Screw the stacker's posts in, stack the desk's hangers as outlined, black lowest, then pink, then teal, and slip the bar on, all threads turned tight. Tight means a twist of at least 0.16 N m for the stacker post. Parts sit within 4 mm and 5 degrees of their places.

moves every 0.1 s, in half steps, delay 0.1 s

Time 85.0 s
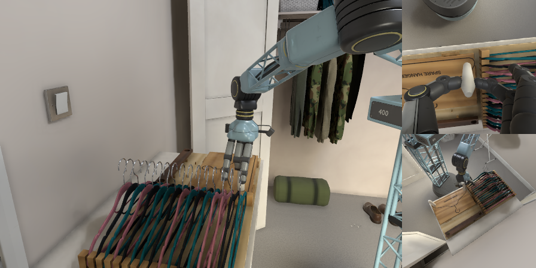C518 R535608483497600496461495408021t500475657i530594676m500519660r470597676e577492388

R500504500500554500500r500498501e503510493
R500502500500572500500m500480490e506506489
R498502500500582500500
R498504502500584500500e505506491
R498504502500582500500
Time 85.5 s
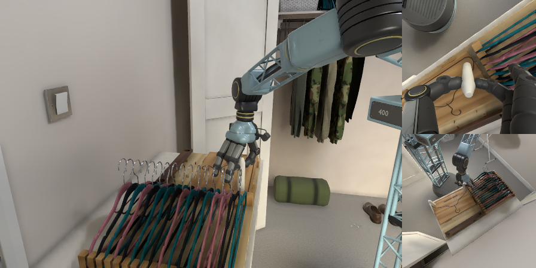C518 R535609483496600498418495443020t500475657i530595677m500519660r470595676e578493386

R498502502500582500500e506508489
R498502502500582500500
R498504502500582500500e503510493
R498504502498582500500e501508496
R499502504500582500500e503510493
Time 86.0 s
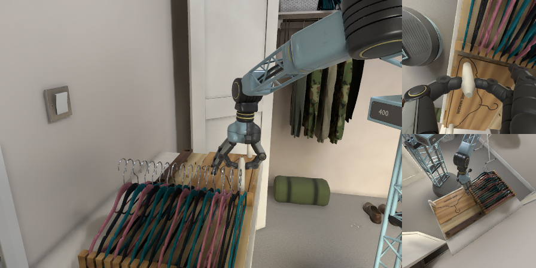C518 R535609484496600502401495513020t500475657i530595677m500519660r470595676e579494384

R499504504500580500500e501508496
R501504504500580500500e500510498
R501504504500582500500e500510498
R501504504500582500500e501512494
R501504504500582500500e498512498
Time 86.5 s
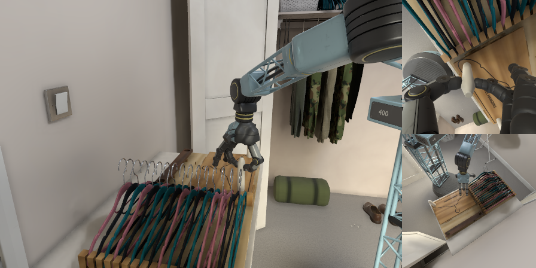C518 R535609484498600505436495577020t500475657i530595677m500519660r470595676e580496383

R501504504500582500500e498514498
R501504504500580500500
R503504504500580500500e496510503
R503504504500582500500e495512505
R503504504500582500500e496514501
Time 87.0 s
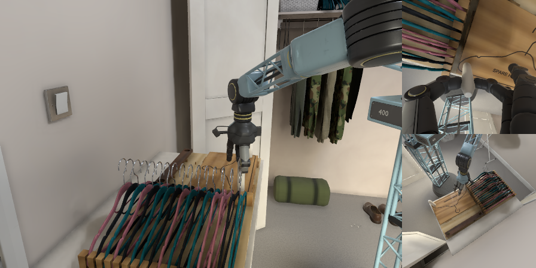C518 R535609485501600505504495600020t500475657i530595677m500518660r470595676e580498383

R503504504500582500500
R503504504500582500500e493508507
R503504504500582500500e494512503
R503504504500584500500e493514505
R503504504500586500500e491510509
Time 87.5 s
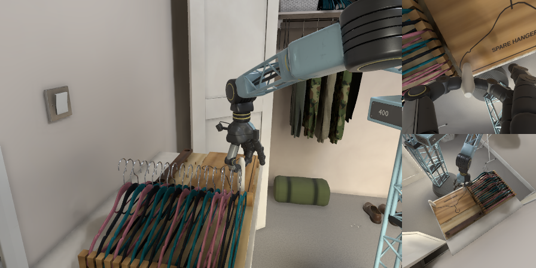C518 R536609485504600503571495571020t500475657i530595677m500518660r470595676e579501383

R504504501498586500500e493508507
R504504501498584500500m500482491
R502504502500586498500e493506507
R502504502500588498500e493508507
R502504502500588500500e495508505
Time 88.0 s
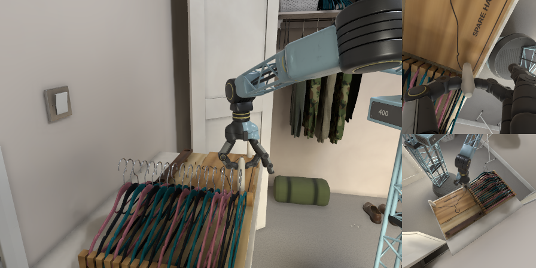C518 R536609484505600499600495500020t500475657i530595677m500518660r470595676e578502385

R502504502498588500500e495502505
R502504500498582500500
R502504500500572500500e498500502
R502504502500552500500
hold
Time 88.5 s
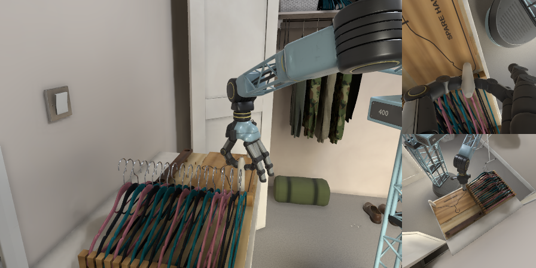C518 R536609484503600497576496435020t500475657i530595677m500518660r470595676e577502385

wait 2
Rt500506498m500490496
Rt500500499m500499500
Rt500499500m500499500
R502504502500498500500t500499500m500499500
R502504502500492500500t500499500m500500499
R502502502500482500500t500499500m500501500e500504500
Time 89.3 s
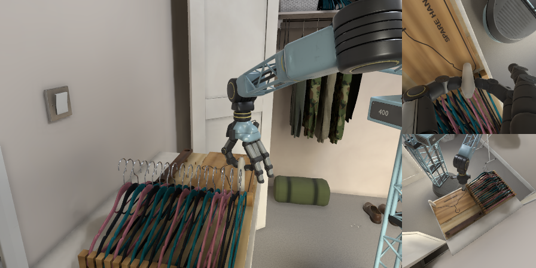C518 R536609484502600496572496431023t500473657i530595677m500520660r470595676e577502385

R502502500500462500500t500495501i500502499m500505500r500502499
R500500500500442500500t500493502i500516491m500509500r500515491e500504500
R500500500500426500500t500493501i500519489m500507500r500517491e500504500
R500500502500418500500t500498500i500519488r500516490e503506493
R500500500500414500500t500501500i500515489m500501500r500515489
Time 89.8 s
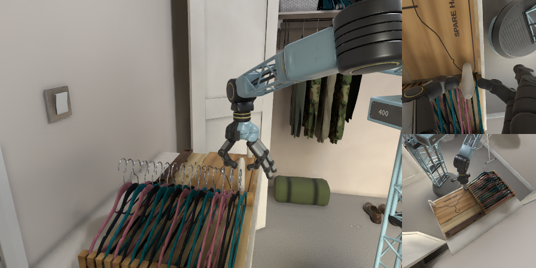C518 R536609484504600497594495465037t500467658i530607670m500528660r470607670e577502385

R500500500500414500500t500503500i500511492r500511491e505500493
R498500502500416500500i500507494r500509493
R498500502502416500500e505498495
R498498502502414500500r500502498e507496493
R500500502500416500500i500501499e507498491
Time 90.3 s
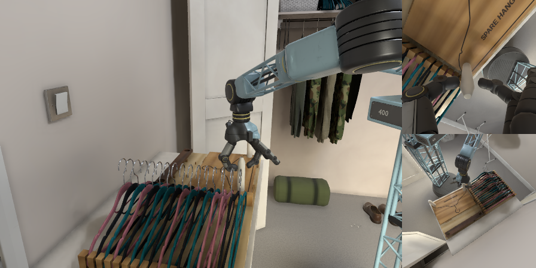C518 R536609485505600501591495542036t500469658i530623658m500529660r470624657e578502384

R500500502500418500500r500501499
R498500502500418500500r500504496e504494497
R498500500500418502500
R498500500500418502500r500504497e505494495
R498498500500420500500
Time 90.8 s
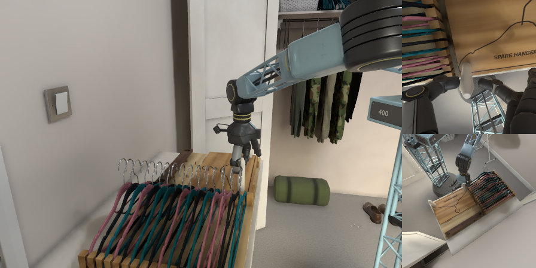C518 R536609485503600504536495593036t500469658i530624657m500529660r470622659e579500383

R498500500502422500500r500502498e504496497
R498500500500422500500e503496495
R500500498500422500500
R500500498500422500500e502490500
R500500500500422500500
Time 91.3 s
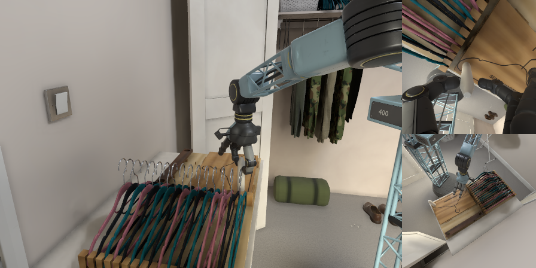C518 R535609485499600505464495593036t500469658i530624657m500529660r470625656e580498383

R498500500500422500500e500494500
R498500500500422500500
R500500498500422500500e500494500
R500498498500422500500
R500500500500420500500e497496505
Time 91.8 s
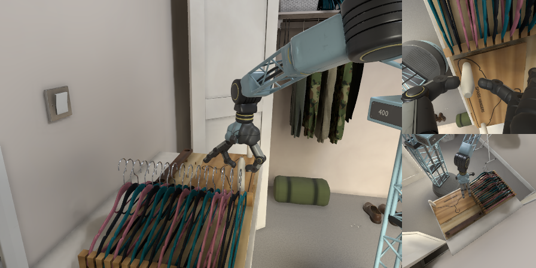C518 R535609484496600503411495546036t500469658i530624657m500529660r470625656e579496384

R500500500500420500500
R500500500500422500500e495498507
R500498498500422500500
R502500498500420500500e495500507
R502500498500418500500
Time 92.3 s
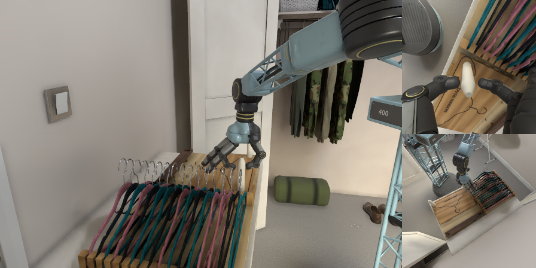C518 R535609484495600500403495475036t500469658i530624657m500529660r470625656e578494386

R502500500500418500500e493500509
R500500500500420500500t500501500m500499500
R502500500500426500500t500504500m500496500e496504503
R502500498500436500500t500508500m500492500
R502500500500458500500t500510500m500490500
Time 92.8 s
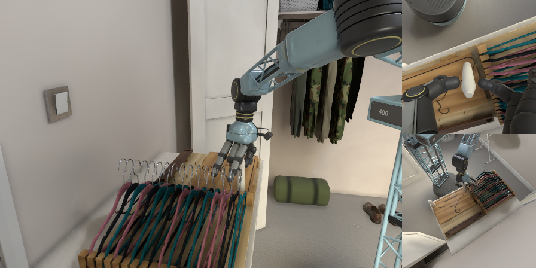C518 R535609484497600496445495417033t500470658i530624657m500527660r470625656e577494387

Rt500501499i500499501m500497499r500499501
Rt500504497i500495505m500492495r500494505
Rt500508494i500493506m500484490r500493506
R498500500500500500500t500511493i500492506m500481489r500493506
Rt500513494i500492506m500480490r500492506
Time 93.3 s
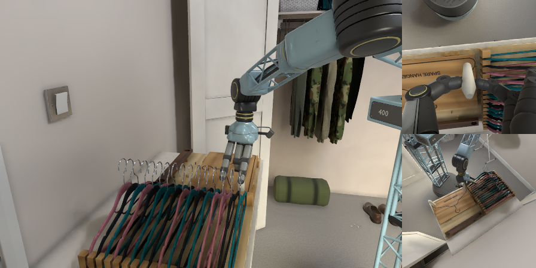C518 R535609483497600496461495408021t500475657i530621661m500520659r470621660e577493388

R500498500500502500500t500514494i500492506m500480490r500492506
R498498500500522500500i500492505r500492506e503504493
R498498500500550500500i500492505r500492505
R498498500500570500500i500492505r500492505e505502493
R498498502500580500500t500513494i500492505r500493504
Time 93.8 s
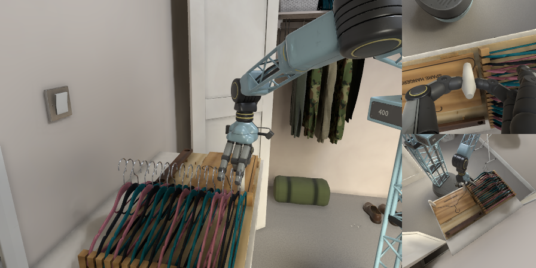C518 R535609484497600497446495416020t500476657i530607670m500520659r470609669e577494387

R496498503500584500500i500492504r500493504e505504493
R496498503500584500500
R496498503500582500500e506506489
R497498505500582500500t500512494i500496501m500481490r500498501
R499498504500582500500e505506491
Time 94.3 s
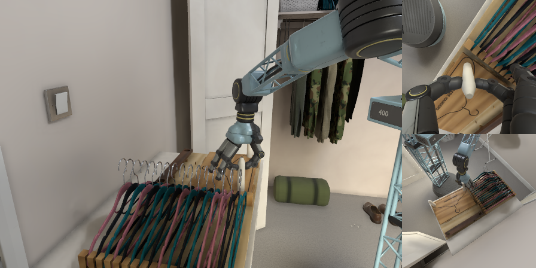C518 R535609484495600500404496474020t500476657i530597675m500520659r470600674e579494385

R499500504500582500500
R499498504500582500500e503508493
R499498506500582502500r500498500
R499498506500580500500e500510498
R501498506498580500500r500498501
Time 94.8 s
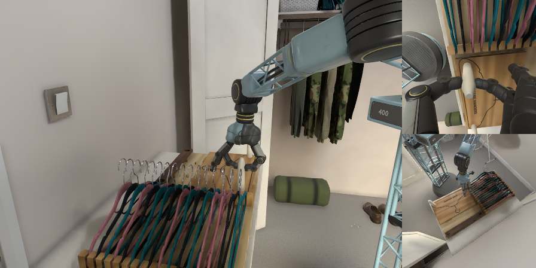C518 R535609484496600504411495546020t500476657i530594676m500520659r470598675e580496383

R501500506500582500500r500498501e500510498
R501500506500582500500e499514496
R503498506500582500500
R503500506500582500500e496506503
R503500506500582500500e496508503
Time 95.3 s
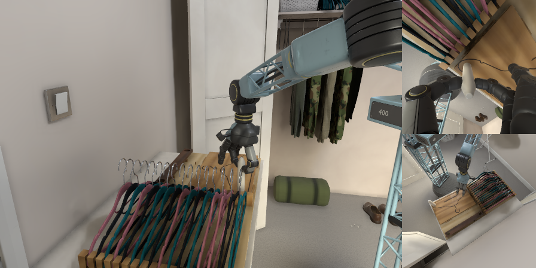C518 R535609484500600505465495594020t500476657i530594676m500520659r470595676e580498383

R503498506500582500500e496514501
R505498505500582500500m500482491
R505500505500582500500e495508505
R505500503500582500500e495508505
R505500503500582500500e495508505
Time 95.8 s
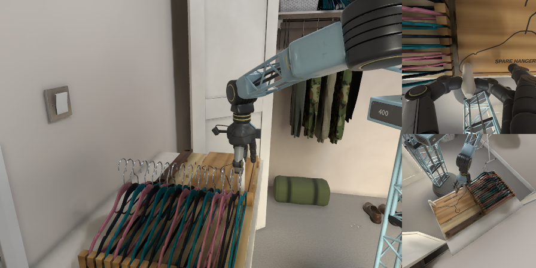C518 R535610484503600504537495593020t500476657i530594676m500519659r470595676e579500383

R505500503500584500500e493506507
R507500503500586500500e495506505
R506500501500586500500e495504505
R506500501498584500500e495504505
R504500501498586500500
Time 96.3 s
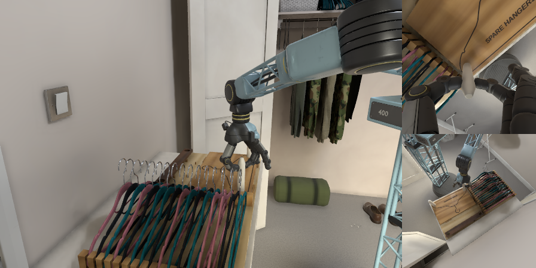C518 R536610484505600501591495541020t500476657i530594676m500519659r470595676e578502384

R504500499500588500500e495502507
R504500499500588500500e498504500
R504500499500588500500e498506500
R504500499500584500500
R502500500500574500500e500498500
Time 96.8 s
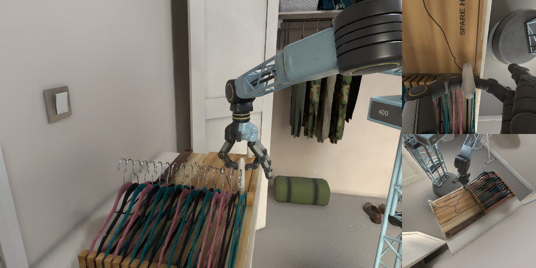C518 R536610484504600497593495464020t500476657i530594676m500519659r470595676e577503385

R502500500498556500500
R502500500500530500500
R502500500500510500500
hold
hold
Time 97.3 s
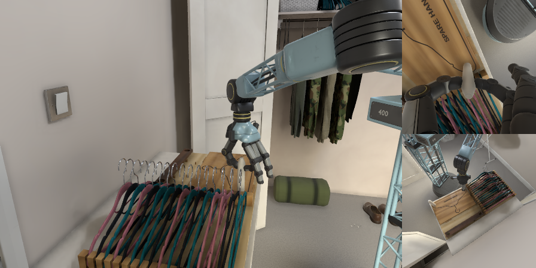C518 R536610484503600496571495430020t500476657i530594676m500519659r470595676e577502386

Rt500507497m500489495
Rt500501499m500498499
R502500500500498500500t500499500m500500501
R502500500m500501500
R502500500500492500500t500499500e500504500
R502500500500482500500e500504500
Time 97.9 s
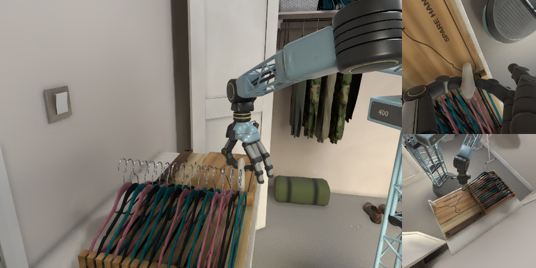C518 R536609484503600496572495431024t500473658i530594676m500521660r470595676e577502386

R502500500500460500500t500496500i500504498m500505500r500504498e500504500
R500500502500440500500t500494500i500516492m500508500r500515492
R500500502500426500500i500520489m500506500r500517491e502500498
R500500502500420500500t500498500i500516490r500516490e505504491
R500500502500416502500t500501500i500513491r500515489
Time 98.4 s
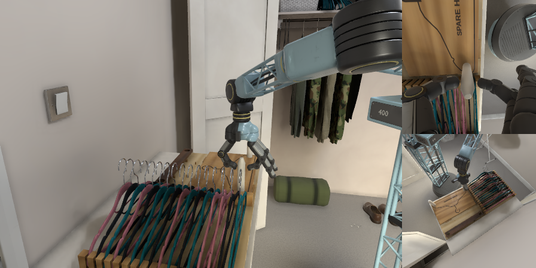C518 R536610484505600497596495473036t500468658i530611668m500528660r470610668e577502385

R498500502500414502500i500510493r500512491e505500493
R500500502500414500500i500508494
R500500500502416500500r500503497e507500493
R498498502500416500500i500502498e507498491
R498498502500416500500r500503497
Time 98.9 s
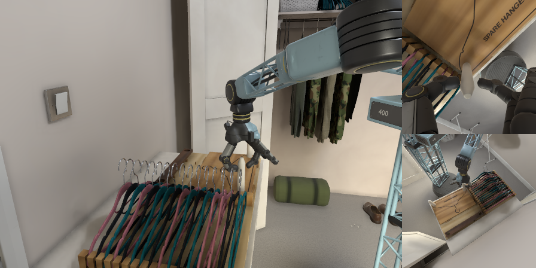C518 R536610484505600502587495549035t500469657i530623658m500528660r470622660e578502384

R498500502500418500500r500505496e504494497
R500500502500418500500
R500500502502418502500r500503497e505496495
R498498500500418502500e505494495
R498500500500420500500
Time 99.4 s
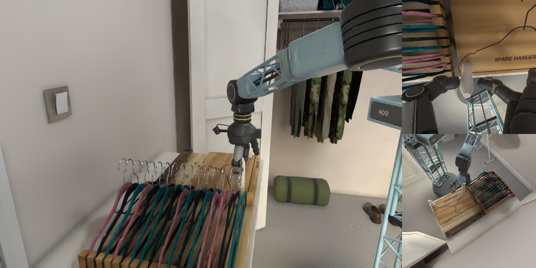C518 R536610485502600504529495596035t500469658i530624657m500528660r470625657e579500383

R498500500500422500500e502494500
R498500500500422500500
R500500498502422500500e504496497
R498500498500422500500e503494495
R500500498500422500500
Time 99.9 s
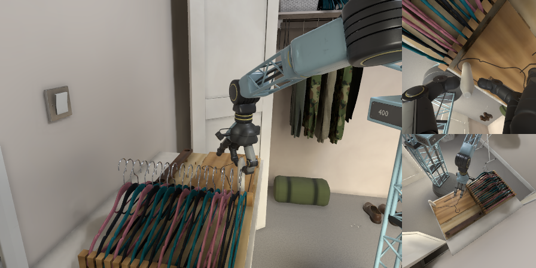C518 R535610485499600505458495591035t500469658i530624657m500528660r470625656e580498383

R498500500500422500500e499492504
R498500500500422500500
R500500498500420500500e498496502
R500498498500420500500
R502500500500422500500e497496505
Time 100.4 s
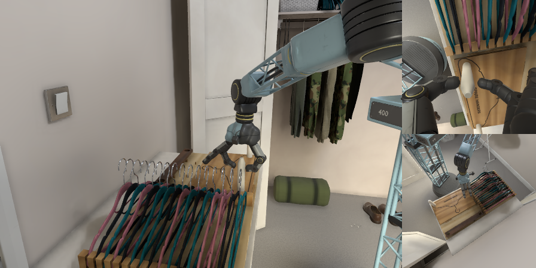C518 R535610484496600503408495539035t500469658i530624657m500528660r470625656e579496384

R500500500500422502500e498496502
R500500500500422500500
R500498498500420500500e495498507
R500500500500420500500
R502500498500420500500e495498507
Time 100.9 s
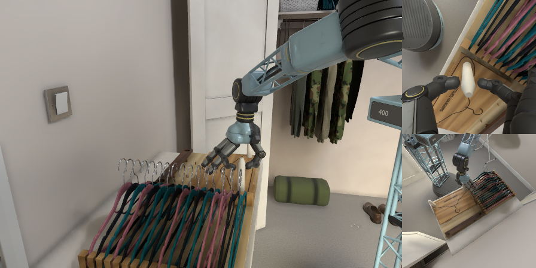C518 R535609484495600499405495468035t500469658i530624657m500528660r470625656e578495385

R502500498500418500500
R502500500500418500500t500501500m500499500e493500509
R502500500500426500500t500505500m500496500
R502500500500436500500t500508500m500492500e495502507
R500500500500460500500t500510500m500490500
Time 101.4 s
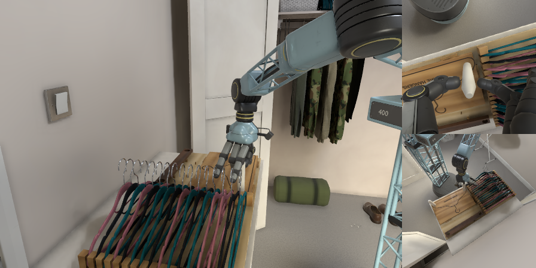C518 R535610483497600496450495414030t500472658i530624657m500525660r470625656e577494387

R500500500500484500500t500501500i500499501m500497499r500498501
Rt500504497i500494505m500491495r500493506
Rt500509494i500493506m500484490r500493506
Rt500511493i500492506m500481489r500492506
Rt500514493i500492506m500480489r500492506
